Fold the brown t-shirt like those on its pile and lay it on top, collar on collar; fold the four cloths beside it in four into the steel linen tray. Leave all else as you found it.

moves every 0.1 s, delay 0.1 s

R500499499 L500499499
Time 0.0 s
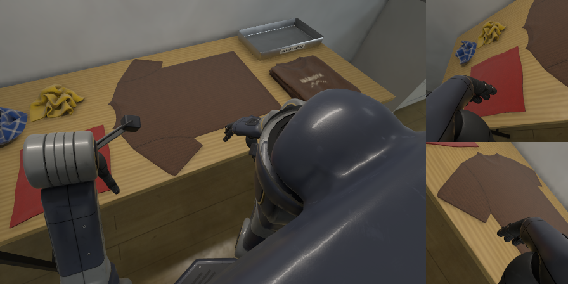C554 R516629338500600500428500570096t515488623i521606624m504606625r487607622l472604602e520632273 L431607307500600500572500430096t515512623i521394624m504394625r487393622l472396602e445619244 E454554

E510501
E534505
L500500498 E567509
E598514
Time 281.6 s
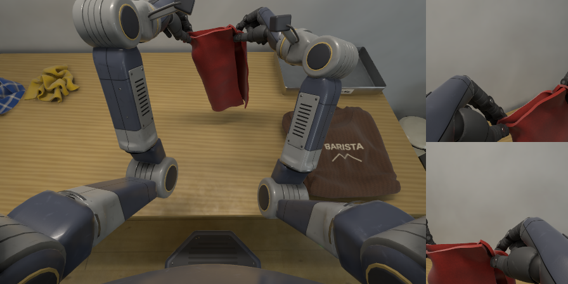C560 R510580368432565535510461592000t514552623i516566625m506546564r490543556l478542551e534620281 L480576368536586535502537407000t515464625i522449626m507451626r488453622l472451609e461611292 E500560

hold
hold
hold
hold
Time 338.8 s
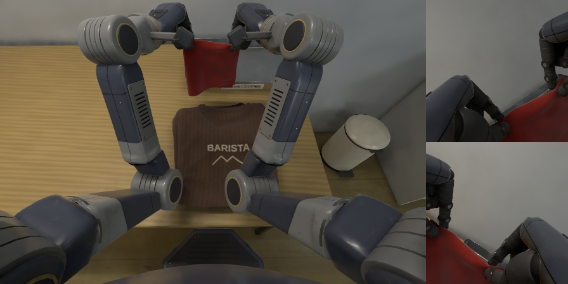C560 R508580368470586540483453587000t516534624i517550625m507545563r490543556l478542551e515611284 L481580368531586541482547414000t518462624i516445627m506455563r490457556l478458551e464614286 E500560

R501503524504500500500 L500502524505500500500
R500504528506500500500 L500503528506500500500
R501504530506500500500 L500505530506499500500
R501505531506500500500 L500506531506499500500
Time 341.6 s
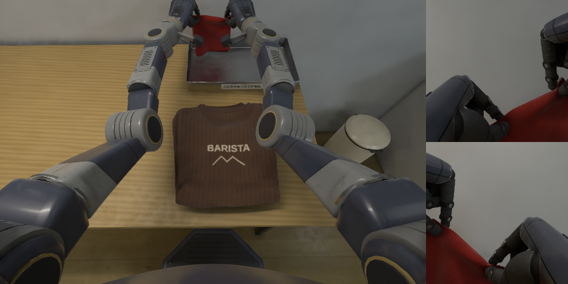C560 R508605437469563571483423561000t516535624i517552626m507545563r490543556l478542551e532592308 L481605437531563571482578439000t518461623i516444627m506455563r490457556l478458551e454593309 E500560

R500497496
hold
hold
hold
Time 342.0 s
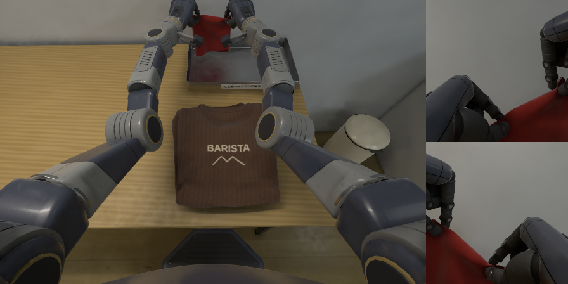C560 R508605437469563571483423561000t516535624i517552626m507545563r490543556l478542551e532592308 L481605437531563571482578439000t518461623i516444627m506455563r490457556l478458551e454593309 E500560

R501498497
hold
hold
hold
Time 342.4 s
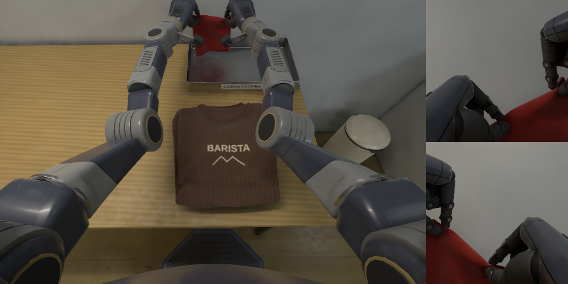C560 R508605437469563571483423561000t516535624i517552626m507545563r490543556l478542551e532592308 L481605437531563571482578439000t518461623i516444627m506455563r490457556l478458551e454593309 E500560

hold
hold
hold
hold
hold
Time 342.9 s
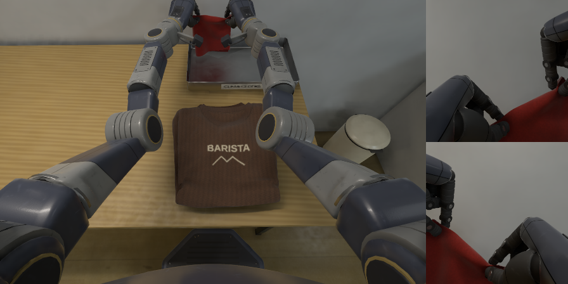C560 R508605437469563571483423561000t516535624i517552626m507545563r490543556l478542551e532592308 L481605437531563571482578439000t518461623i516444627m506455563r490457556l478458551e454593309 E500560

R500503497 L499503497
R501509497 L499509498
R501515498 L500514498
R501517498 L500517498
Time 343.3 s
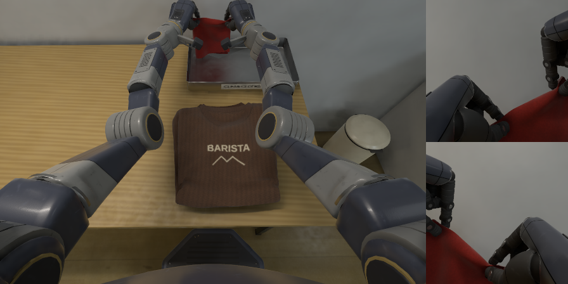C560 R508609437469563571483423561000t516535624i517552626m507545563r490543556l478542551e532591308 L481609438531563571482578439000t518461623i516444627m506455563r490457556l478458551e455592309 E500560

R501517498 L500517497
R500515496 L499514496
R500509491499500500500 L499509491499500500500
R501505485 L498505485
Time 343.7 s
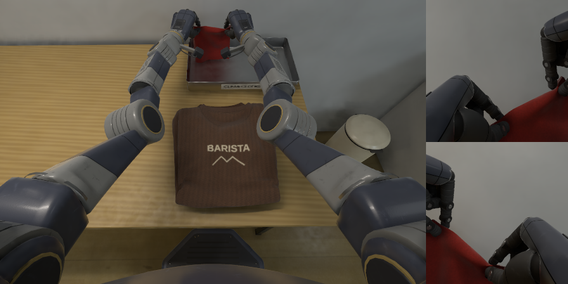C561 R508616436469564571483423562000t516535624i517552626m507545563r490543556l478542551e532591308 L481616437531563571483577439000t518461623i516444627m506455563r490457556l478458551e455591309 E500560

R502502477498500499500 L499503477498500500500
R501501472 L499501472
R500501472498500500500 L500501472498499500500e488532476
R500502474497500501500 L500502474497500500500e488524479
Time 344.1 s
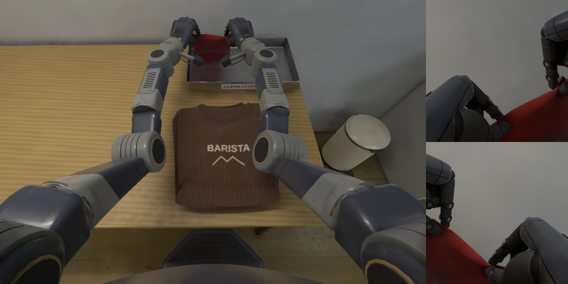C560 R508618426470566569483425564000t516535624i517552626m507545563r490543556l478542551e531606298 L481618427531565569482575437000t518461623i516444627m506455563r490457556l478458551e453606299 E500560

R500504476496500501500 L500504476496500500500
R500507477495500500500 L500506477495500500500
R501508479495500500500 L501508478495500500500
R500508480495500500500 L500509480495500500500
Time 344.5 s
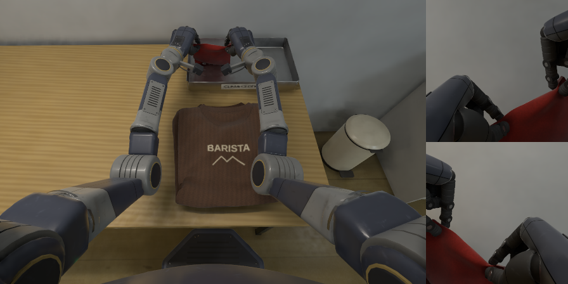C560 R508621416469570564483429569000t516535624i517552626m507545563r490543556l478542551e530613289 L481621417531570565482571432000t518461623i516444627m506455563r490457556l478458551e452614290 E500560

R500510482494500500500 L500511482494500500500
R500513483493500500500 L500512483492500500500
R501516485492500500500 L500515485492500500500
R500517487492500500500 L499517487492500500500
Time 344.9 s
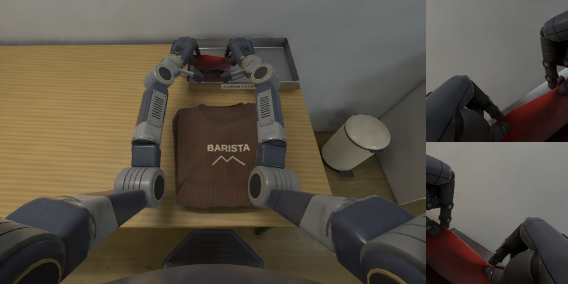C560 R508627409469576557483437576000t515535624i517551626m507545563r490543556l478542551e528616284 L481627410531576557482564425000t518461623i516445627m506455563r490457556l478458551e454617286 E500560

R500518491492500500500 L500519490492500500500
R500519494492500500500 L500518494492500500500
R500518497492500500500t505539480 L500518498492500500500
R500516499493500500500 L500516499493500500500
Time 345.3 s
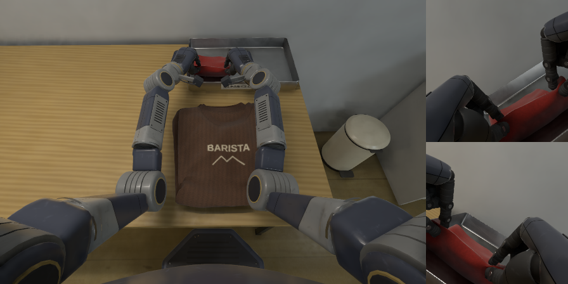C560 R508636406469582547484446583000t515535624i517551626m507545563r490543556l478542551e528616284 L481636407531582548482554418000t518462623i516445627m506455563r490457556l478458551e454618285 E500560

R500513499495500499500 L500513499495500500500
R500509499496500499500 L499510499496500500500
R500504499
L500501499
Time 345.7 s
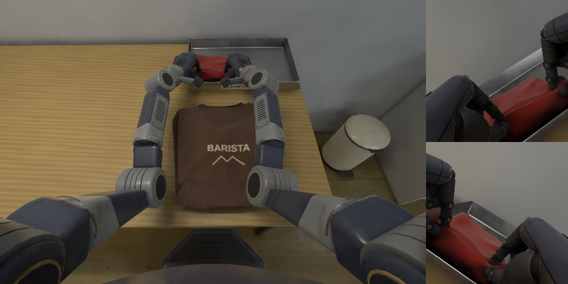C560 R508640406470585542483451586000t515535624i517551625m507545563r490543556l478542551e528615285 L481640407531585543482549415000t518462623i516445627m506455563r490457556l478458551e454617286 E500560

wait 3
L500499499
R500500500
hold
R500500500
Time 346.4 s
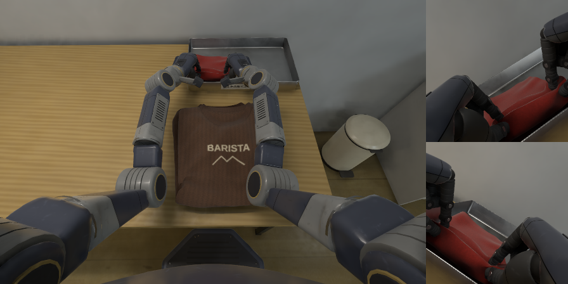C560 R508640407470585542483451586000t515535624i517551625m507545563r490543556l478542551e528615286 L481640407531585543482549415000t518462623i516445627m506455563r490457556l478458551e454617286 E500560

hold
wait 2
R500496497498499500500 L500497497497500500500
R500494496495499500500 L500494496495500500500
R500493496494500500500 L500493496494500500500
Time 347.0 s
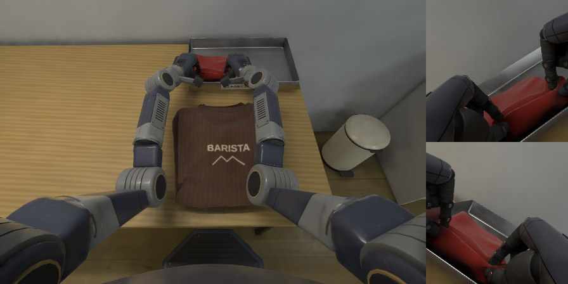C560 R508640406469586540483453587000t515534624i517551625m507545563r490543556l478542551e527614286 L481640406531586540482547414000t518462624i516445627m506455563r490457556l478458551e455616287 E500560

R500494495493500500500 L500493495494500500500
R500493495493500500500 L500493495493500501500
R500493496494500500500 L500494495494500501500
R500496497 L500495497496500500500
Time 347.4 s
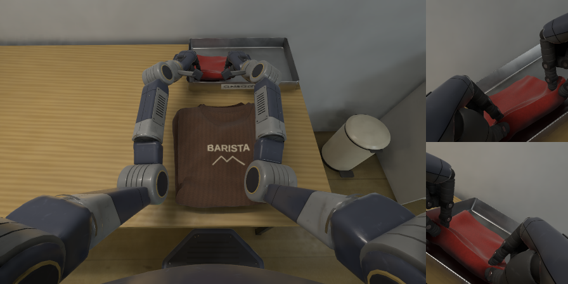C560 R508637404469590532483462591000t515534624i517551625m507545563r490543556l478542551e526612288 L481637405530590532482539409000t518462624i516445626m506455563r490457556l478458551e456615288 E500560

hold
hold
hold
Rt505539481i509462476 Lt502465482i509542474
Rt503530487i506473485m500500502r500499502l500499501 Lt500474488i506532483m500501502r500501502l500500501
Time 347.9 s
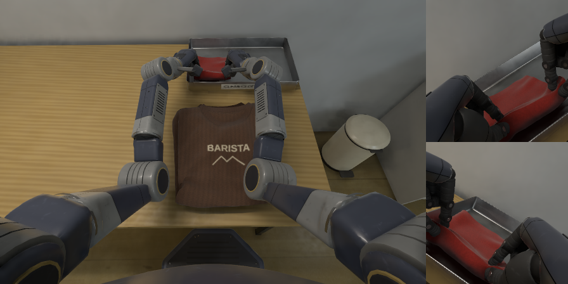C560 R508637404469590530483464592000t515534625i517551625m507545563r490543556l478542551e526612288 L481637404531590530482537409000t518462624i516445626m506455563r490457556l478458551e456615289 E500560

Rt501511496i501495496m500499506r500499503l500499503 Lt498493497i502509495m500501506r500501504l501502505
Rt500497500i498513501m500497509r500498508l501497506 Lt497507501i499492499m500501510r500504507
Rt500494500i499513500m500499509r500499505l501498507 Lt497509501i499490499m500500509r500502507l501502506
Rt500493500i499512499 Lt497509501i499491499m500501504r500501505l500501504
Rr500500502 Lm500500502r500499503
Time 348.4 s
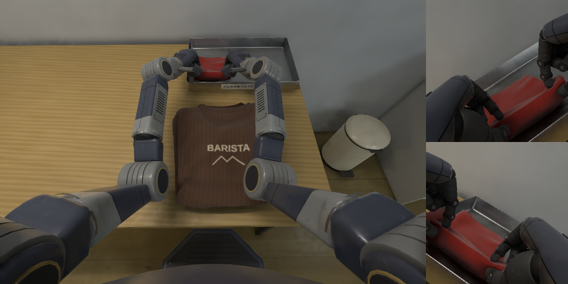C560 R508637404469590530483464592006t515531624i516562626m507543573r490541563l479539558e526612288 L481637404531590530482536409007t516469624i516438625m507456573r490460564l479461557e456614289 E500560

Rt500499500i500501500r500500502l500500501 L500499499501500500500t499501500i499499500r500500502l500500502
Rr500500502 Lt500499500
Rr500500502
Rt500501500 Li500501500
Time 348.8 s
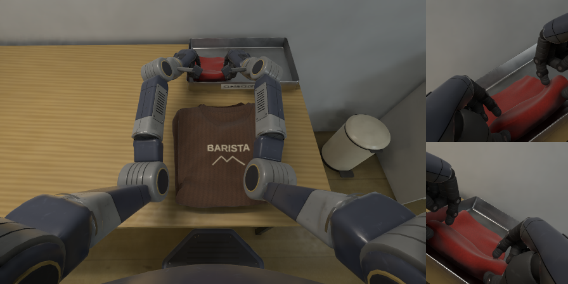C560 R508637404469590530483464592011t515529624i516565625m507543574r490541565l478539559e526612288 L481637404531590531482537409010t515471625i515435625m507456574r490460566l479461560e456615289 E500560

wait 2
Rt500505499i500495499m500500499r500500499l501500499
Rt501509498i501491498m500500497r500500497l501500497
hold
Rt500505499i500496499m500500497r500500497
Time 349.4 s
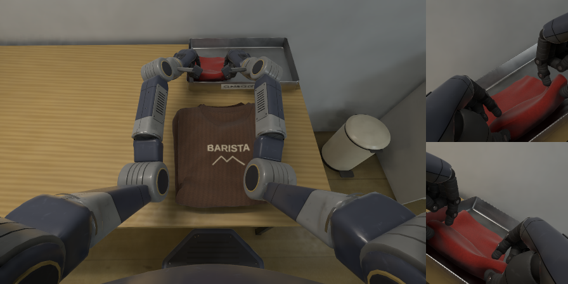C560 R508637404469590530483464592003t516534623i516560624m507543572r490541564l479539558e526612288 L481637404531590531482537409010t515471625i515435625m507456574r490460566l479461560e456615289 E500560

Rt499502500i500499500m500500497r500500497l501501497
Rt499500500m500500497
R501498499t499499500i500501500r500501498l500501499 L500498499
R501492498r500501500 L500493499
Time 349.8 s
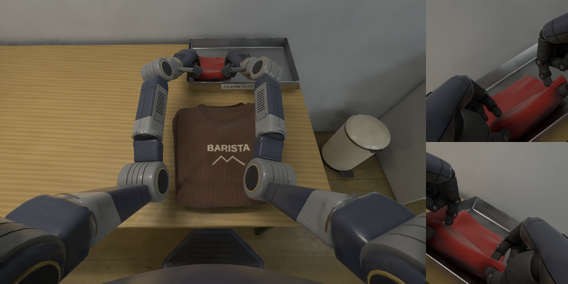C560 R508637404469590530483464592002t516534624i516560625m507544569r490541561l479540554e526612288 L481637404531590531482537409010t515471625i515435625m507456574r490460566l479461560e456615289 E500560

R501485498m499500501r500500502l500500502 L500486498
R500479497m499500502 L499479497
R501474496i500500501m500500503r500499502l500500502 L498474495
R503471492500501498500t500500501r500500502 L497471492500499502500
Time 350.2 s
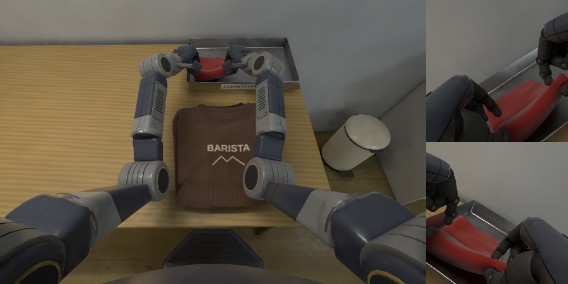C560 R508630403469590530483464592004t515533624i516561625m506543570r490541562l479540556e525612289 L481630404531590531482537409010t515471625i515435625m507456574r490460566l479461560e456614289 E500560

R505470489500502497500m500500502l500500501 L496470489500498503500
R507471485501502496500l500499501 L494470485501498504500
R509471481501501496500t500501500i500498500 L491471481501499504500
R510473477500501496500t500502500m500500501r500500501 L489473477500499504500
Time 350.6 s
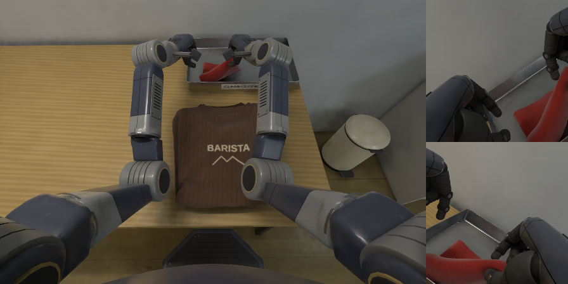C560 R511618398475591532484463592005t515533625i516561626m506543572r490541564l478539558e524612287 L478618398526591533483537409010t515471625i515435625m507456574r490460566l479461560e457615288 E500560

R512475474500501496500l501500501 L488475474500499504500
R513479473501501496500i500498499e498505492 L488479473501499504500
R513482473501501497500t500503499 L488483473500499503500
R510487477500501498500 L489487478500499502500
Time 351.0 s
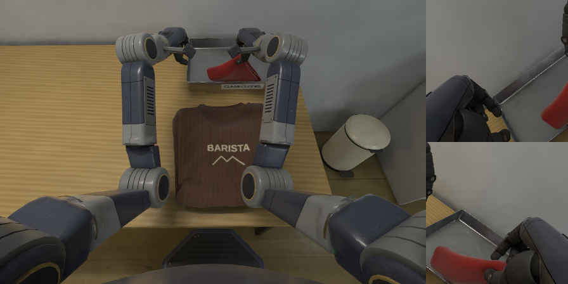C560 R516608388480592534483463591004t515533625i516560626m506543573r490541565l479539559e524615284 L473608388520592534482537409010t515471625i515435625m507456574r490460566l479461560e456617285 E500560

R508491483499501498500i500498500 L492491484500499502500
R505495491 L496496491
hold
hold
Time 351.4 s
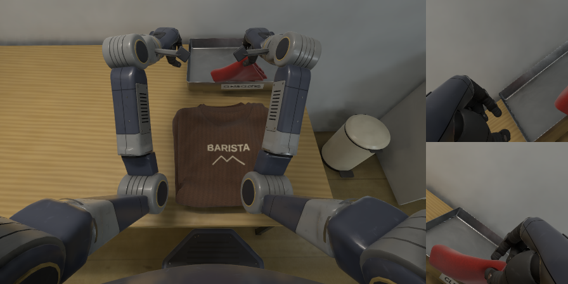C560 R519605382483593533484464592003t515534624i515560626m506543573r490541565l479539559e524616283 L470605382517592534483537409010t515471625i515435625m507456574r490460566l479461560e455618284 E500560

L500499499
hold
hold
L500498499
hold
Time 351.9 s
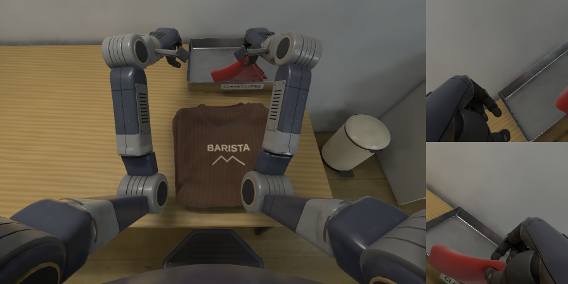C560 R519605382483593533484464592003t515534624i515560626m506543573r490541565l479539559e524616283 L470605382517592534483537409010t515471625i515435625m507456574r490460566l479461560e455618284 E500560

hold
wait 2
Rt501509497i502491497 L500499498
Rt502522492i504479491m500500498r500500498l500501498
Rt504533484i507468483m500500497r500500497l500500497
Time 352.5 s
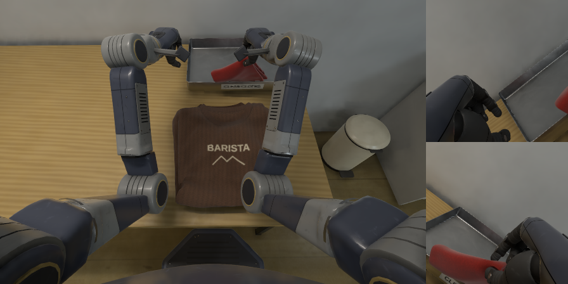C560 R519605382483593533484464592000t516537623i517556624m506543572r490541565l479539558e524616283 L470604382517592534483537409010t515471625i515435625m507456574r490460566l479461560e455618284 E500560

Rt504535482i506467481m500500497
Rm500500497r500500497l501500498
Rm500500497r500500497l501501498
Rt504534481m500500497l501501498
Rt504535481i507467480m500500497r500500497l500500498
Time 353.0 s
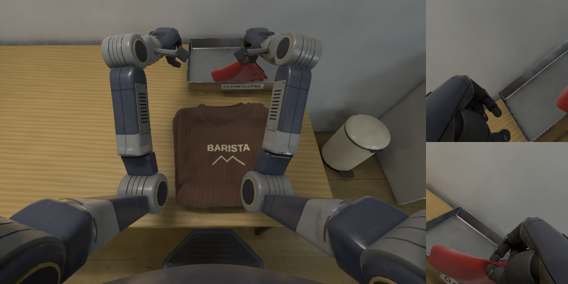C560 R519605382483593533484464592000t516539623i517555624m506544568r490541560l479540555e524616283 L470604382517592534483537409010t515471625i515435625m507456574r490460566l479461560e455618284 E500560

Rm500500497l500500498
Rm500500497r500501497
Rl500501499
Rm500501498l500501499
Rr499501499
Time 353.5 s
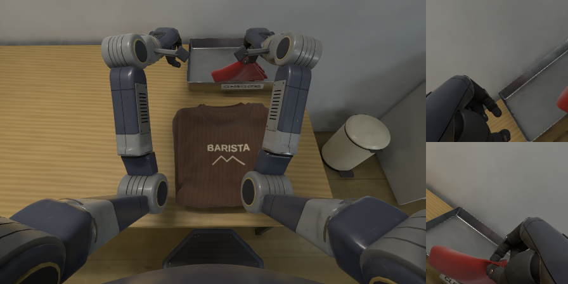C560 R519605382483593533484464592000t516539623i516555624m507545563r490542557l479541552e524616283 L470604382517592534483537409010t515471625i515435625m507456574r490460566l479461560e455618284 E500560

R500499499501500500500l500501499
Rr499501499
Rr500501499
hold
Lt500505500i500495500
L504499500499500498500t500514500i500487500
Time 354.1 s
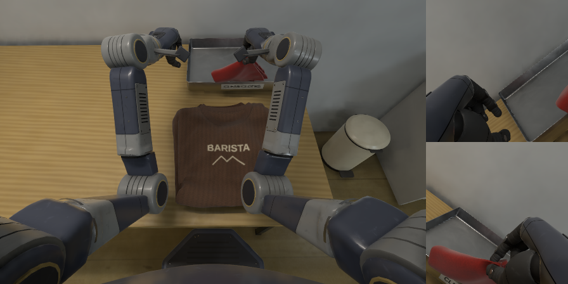C560 R519605382483593534484464592000t516539623i516555624m507545563r490543556l478542551e524616283 L470604382517592534483537409011t515471625i515435625m507456574r490460566l479461560e455618284 E500560

L509500500498500495500t500518500i500482500
L515500500496499492500
L518501501495498490500
L520502502495498489500
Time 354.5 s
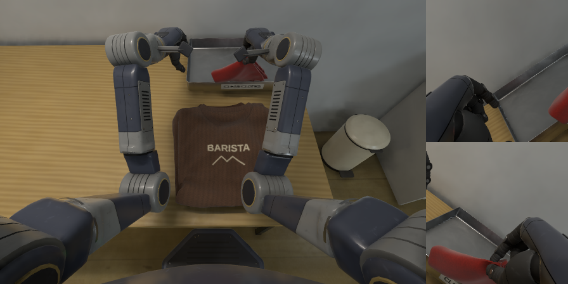C560 R519605382483593534484464592000t516539623i516555624m507545563r490543556l478542551e524616283 L476605383527592529488533407037t515489625i515417625m507456574r490460566l479461560e457617285 E500560

L520503502494499488500
L521503502494499487500
L519504502494498487500
L518506502494498488500
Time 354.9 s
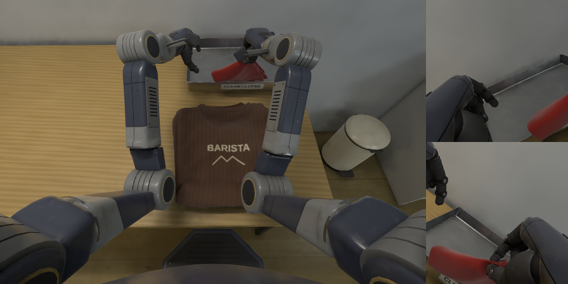C560 R519605382483593534484464592000t516539623i516555624m507545563r490543556l478542551e524616282 L485606384543587522496526404038t515489625i515417625m507456574r490460566l479461560e460616285 E500560

L517507501494499488500e509497500
L516507502494499487500
L516507502495498488500
L514510502
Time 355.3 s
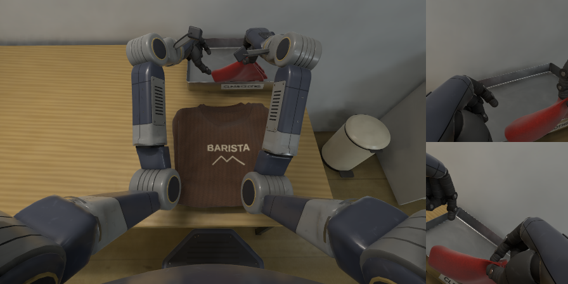C560 R519605382483593534484464592000t516539623i516555624m507545563r490543556l478542551e524616282 L493609385558580515502518402038t515489625i515417625m507456574r490460566l479461560e463615285 E500560

L514513502499500498500
L512514502
L509514501
L507512500
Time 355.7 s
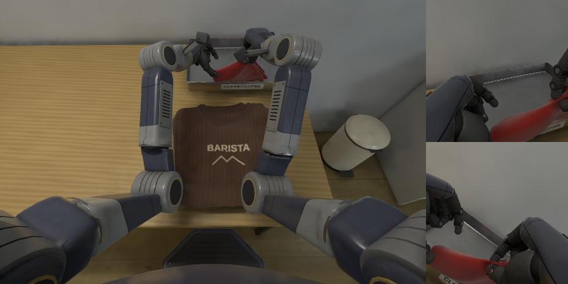C560 R519605382483593534484464592000t516539623i516555624m507545563r490543556l478542551e524616282 L498616386560579514502516401038t515489625i515417625m507456574r490460566l479461560e464616283 E500560

L505509500
hold
hold
hold
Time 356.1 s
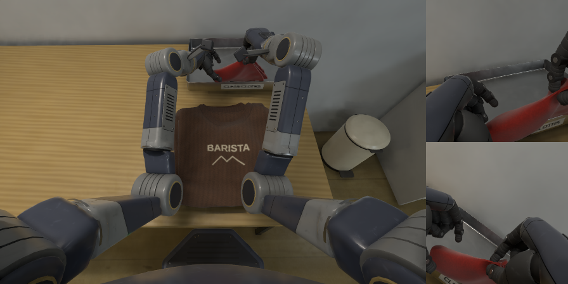C560 R519605382483593534484464592000t516539623i516555624m507545563r490543556l478542551e524616282 L499618386560579514502516401038t515489625i515417625m507456574r490460566l479461560e464617283 E500560

hold
L501503500
L503506500
L504508500
L504508500
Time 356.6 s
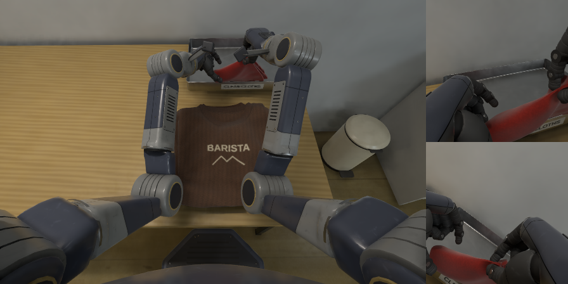C560 R519605382483593534484464592000t516539623i516555624m507545563r490543556l478542551e524616282 L501620387560579514502517401038t515489625i515417625m507456574r490460566l479461560e464617282 E500560

L504508501
L504507500
hold
hold
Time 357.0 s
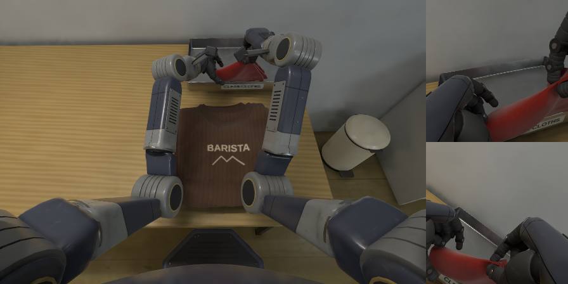C560 R519605382483593534484464592000t516539623i516555624m507545563r490543556l478542551e524616282 L502623387560579514502517401038t515489625i515417625m507456574r490460566l479461560e464617281 E500560

hold
Lt500493500i500505500
hold
Li500505500
Lt500496500i500505500
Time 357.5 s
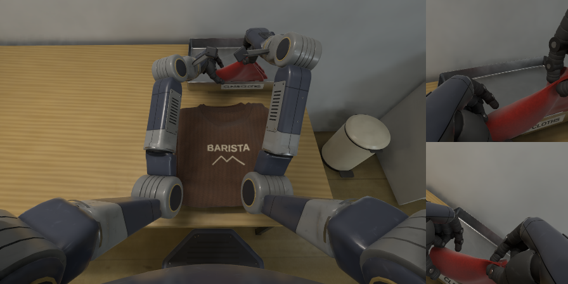C560 R519605382483593534484464592000t516539623i516555624m507545563r490543556l478542551e524616282 L502623387560579514502517401029t515483625i515421625m507456574r490460566l479461560e464617281 E500560

Lt500497500i500505500
Lt500496500i500505500
Lt500496500i500505500
Lt500496500i500505500
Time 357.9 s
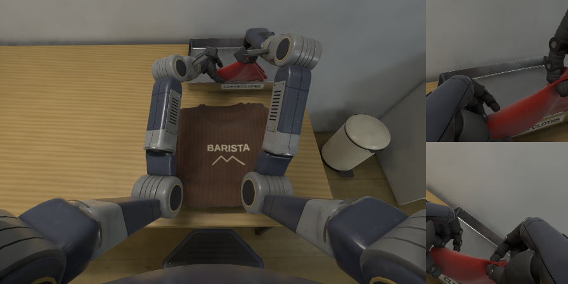C560 R519605382483593534484464592000t516539623i516555624m507545563r490543556l478542551e524616282 L502623387560579514502517401022t515479625i515427625m507456574r490460566l479461560e464617281 E500560

Lt500495500i500505500
Lt500495500i500505500
Lt500495500i500505500
Lt500495500i500505500
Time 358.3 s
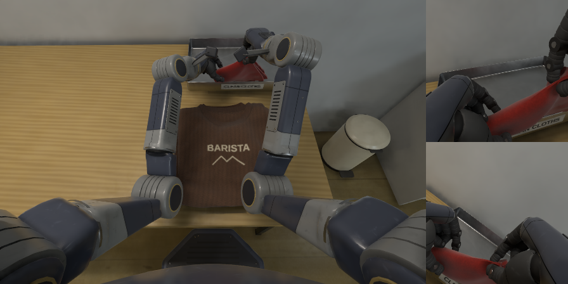C560 R519605382483593534484464592000t516539623i516555624m507545563r490543556l478542551e524616282 L502623387560579514502517401014t515474625i515433625m507456574r490460566l479461560e464617281 E500560

Lt500495500i500505500
Lt500495500i500505500
Lt500494500i501506500
Lt500494500i501506500
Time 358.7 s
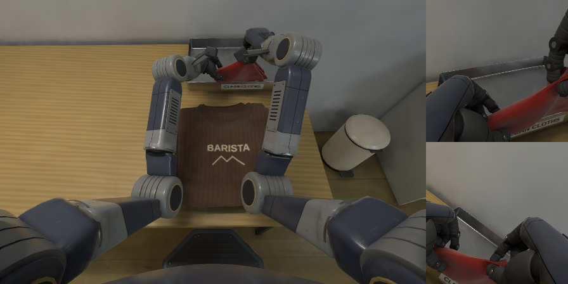C560 R519605382483593534484464592000t516539623i516555624m507545563r490543556l478542551e524616282 L502623387560579514502517401006t515468625i515439626m507456574r490460566l479461560e464617281 E500560

Lt500494500i501506500
Lt500493499i501507499
Lt500492499i501508499
hold
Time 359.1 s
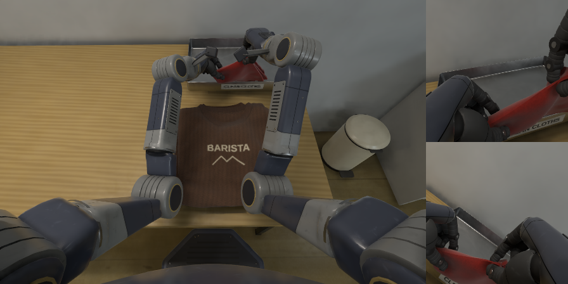C560 R519605382483593534484464592000t516539623i516555624m507545563r490543556l478542551e524616282 L502623387560579514502517401002t516466626i516441627m507456574r490460566l479461560e464617281 E500560

Lt501483494i503517494m500500499r500500499l500500499
Lt503467486i506532485m500500497r500500497l501500497
Lt505456477i509542475
Li508541475m500500497r500500497
Lt505457477m500500497r500500497l501500497
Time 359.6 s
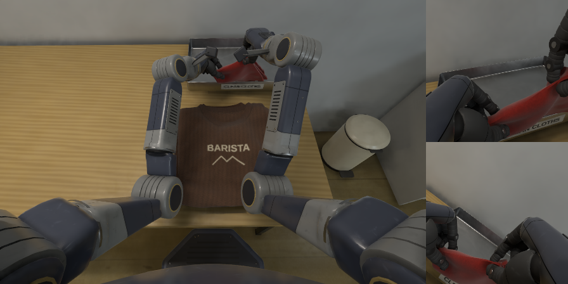C560 R519605382483593534484464592000t516539623i516555624m507545563r490543556l478542551e524616282 L502623387560579514502517401000t516463625i516443626m507456571r490460563l479461557e464617281 E500560

Lm500500497
Lm500500497r500500497
Lm500500497r500500497l500500498
Lm500500497l500500498e490501503
Lm500500497r500499497l500500498e482503505
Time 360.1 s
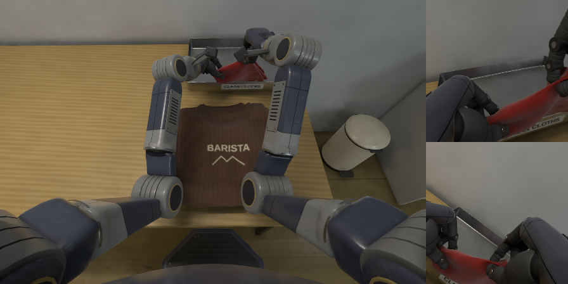C560 R519605382483593534484464592000t516539623i516555624m507545563r490543556l478542551e524616282 L502623387560579514502517401000t516463625i516443626m507456567r490460559l479461554e462618282 E500560

L499500500m500500497l500499498e480503505
Le482501505
L500499499m500499498r499499499l500499499e482500505
Ll500499499e482500505
